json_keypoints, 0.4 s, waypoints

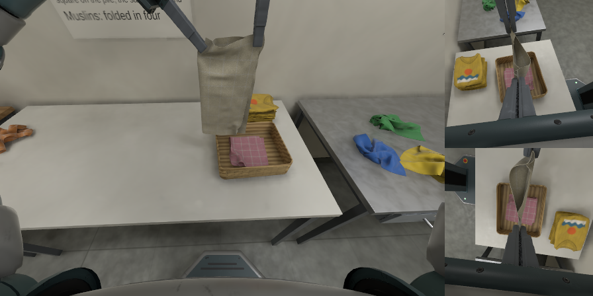R 614 -94 457, -6 0 -100, 100 2 -6, 2. L 611 56 447, -5 -65 -76, -100 0 6, 2. Base. Head 0 49. Camera 134 0 575, 66 0 -75, 0 -100 0
{"right": {"points": [622.0, -93.1, 577.2, 603.1, -93.9, 458.1, 625.5, -93.5, 456.7]}, "left": {"points": [616.7, 134.1, 538.6, 600.2, 56.4, 448.1, 622.0, 56.4, 446.7]}, "base": [0.0, 0.0, 0.000], "head": [-0.001, 0.850]}

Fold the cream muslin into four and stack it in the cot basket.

{"right": {"points": [624.0, -94.8, 575.2, 604.1, -95.9, 456.2, 628.5, -95.5, 454.6]}, "left": {"points": [618.8, 131.9, 538.8, 603.1, 54.4, 448.0, 623.1, 54.4, 446.8]}, "base": [0.7, -79.9, 0.001], "head": [-0.001, 0.848]}
